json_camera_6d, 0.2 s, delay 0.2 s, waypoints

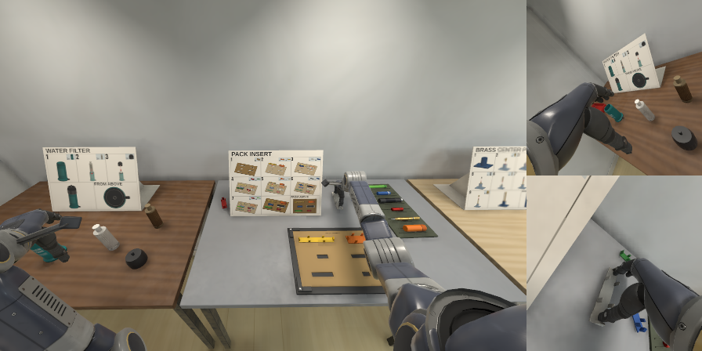R 379 113 881, 14 80 59, 16 -60 78, 90, tips 16 -3 125, 20 96 126, 4 110 123, -13 110 120, -28 106 101. L -514 155 441, -25 57 78, 60 72 -34, 96, tips 15 12 123, 21 -106 124, 4 -106 125, -13 -107 122, -28 -104 102. Base. Head -13 37. Camera 643, 0 -80 -60
{"right": {"position": [0.379, 0.113, 0.881], "rotation": [-0.978, 0.015, 0.210, 0.158, -0.604, 0.782], "gripper": 0.090, "thumb": [0.016, -0.003, 0.125], "index": [0.020, 0.096, 0.126], "middle": [0.004, 0.110, 0.123], "ring": [-0.013, 0.110, 0.120], "little": [-0.028, 0.106, 0.101]}, "left": {"position": [-0.514, 0.155, 0.441], "rotation": [0.759, -0.388, 0.522, 0.603, 0.722, -0.339], "gripper": 0.096, "thumb": [0.015, 0.012, 0.123], "index": [0.021, -0.106, 0.124], "middle": [0.004, -0.106, 0.125], "ring": [-0.013, -0.107, 0.122], "little": [-0.028, -0.104, 0.102]}, "base": [0.000, 0.000, 0.000], "head": [-0.220, 0.643]}

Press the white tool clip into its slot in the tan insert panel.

{"right": {"position": [0.379, 0.116, 0.883], "rotation": [-0.979, 0.007, 0.205, 0.159, -0.601, 0.783], "gripper": 0.096, "thumb": [0.016, -0.012, 0.123], "index": [0.021, 0.108, 0.123], "middle": [0.004, 0.108, 0.124], "ring": [-0.013, 0.110, 0.120], "little": [-0.029, 0.108, 0.100]}, "left": {"position": [-0.514, 0.154, 0.441], "rotation": [0.760, -0.389, 0.521, 0.604, 0.720, -0.342], "gripper": 0.096, "thumb": [0.015, 0.012, 0.123], "index": [0.021, -0.106, 0.124], "middle": [0.004, -0.106, 0.125], "ring": [-0.013, -0.107, 0.122], "little": [-0.028, -0.104, 0.102]}, "base": [0.000, 0.000, 0.000], "head": [-0.220, 0.643]}
